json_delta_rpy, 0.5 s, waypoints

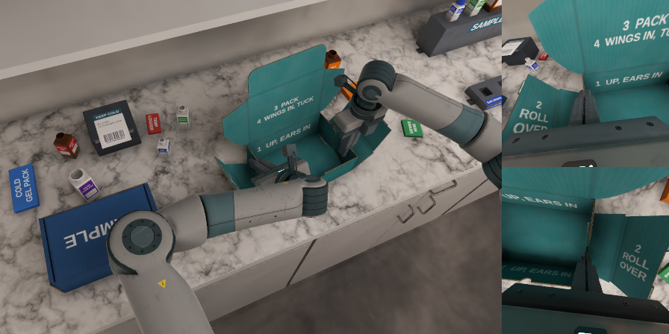R 699 -203 52, -3 -1 -100, 19 -98 0, 2. L 726 49 56, 76 16 -63, 20 -98 0, 2. Base. Camera 268 257 872, 47 -20 -86, -31 -95 5

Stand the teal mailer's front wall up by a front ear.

{"right": {"position": {"x": 0.4, "y": 0.1, "z": -0.4}, "rotation": {"roll": -0.2, "pitch": 0.2, "yaw": -0.1}, "grip": 0.00}, "left": {"position": {"x": -6.6, "y": -1.8, "z": -11.1}, "rotation": {"roll": 1.8, "pitch": -7.3, "yaw": -0.6}, "grip": 0.00}, "base": {"forward": 0.0, "left": 0.2, "turn_left": 0.0}}
